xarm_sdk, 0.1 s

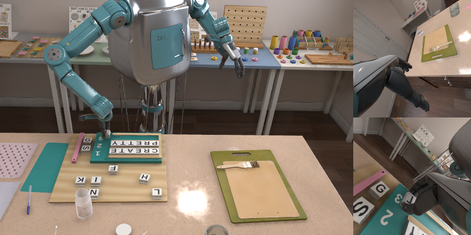R 146 -397 62, 0 0 -100, -78 63 0, 33, tips 15 23 125, 21 70 125, 4 71 126. L 368 180 290, 0 0 -100, -100 0 0, 96, tips 15 12 123, 21 -106 124, 4 -106 125. Base. Camera 1261 -1027 960, -60 59 -54, 67 74 5
right.set_servo_cartesian([146.2, -396.6, 62.3, 179.8, 0.1, -129.0])
right.set_gripper_position(290)
right.move_thumb(15.1, 22.6, 124.5)
right.move_index(20.6, 69.8, 125.4)
right.move_middle(3.7, 70.9, 125.6)
left.set_servo_cartesian([368.2, 180.0, 289.6, -180.0, 0.0, -90.0])
left.set_gripper_position(850)
left.move_thumb(15.2, 12.0, 123.1)
left.move_index(21.2, -105.7, 124.2)
left.move_middle(4.1, -106.2, 125.3)
base.move(0.0, 0.0, 0.0)

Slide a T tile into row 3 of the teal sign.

right.set_servo_cartesian([147.1, -396.0, 59.3, 179.8, 0.1, -129.0])
right.set_gripper_position(155)
right.move_thumb(15.1, 28.7, 123.4)
right.move_index(20.5, 65.8, 124.5)
right.move_middle(3.8, 67.9, 124.7)
base.move(-0.1, -0.1, 0.0)
